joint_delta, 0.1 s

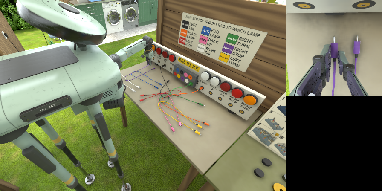R joints -67 93 81 62 -84 -87 4, 800 400 870, 19 9 -98, 1 -100 -9, 13. Torso joints 615. Base. Camera 44 -544 1559, 43 60 -68, 81 -59 -1

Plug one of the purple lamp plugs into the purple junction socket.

R500537491537469467458487 T496 B500500500
